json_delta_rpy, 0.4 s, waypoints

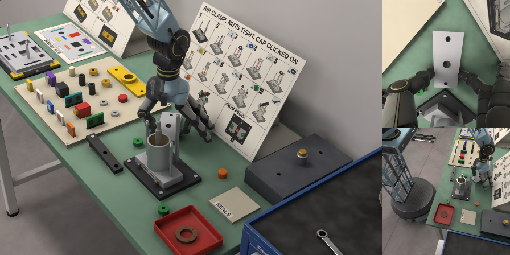R 735 -69 23, 0 0 -100, 71 -70 0, 51, tips 0 -38 175, 30 117 163, 0 36 177, -30 117 163. Base. Camera -7 -1116 981, 50 63 -60, 80 -60 4

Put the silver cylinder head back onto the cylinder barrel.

{"arm": {"position": {"x": -0.4, "y": -2.0, "z": 46.8}, "rotation": {"roll": 0.0, "pitch": 0.1, "yaw": 3.9}, "grip": 0.23, "thumb": {"thumb_x": 0.0, "thumb_y": 35.8, "thumb_z": -12.9}, "index": {"index_x": 0.0, "index_y": -8.7, "index_z": 6.5}, "middle": {"middle_x": 0.0, "middle_y": -52.0, "middle_z": -24.0}, "ring": {"ring_x": 0.0, "ring_y": -12.7, "ring_z": 8.4}}, "base": {"forward": -0.1, "left": -0.1, "turn_left": 0.0}}
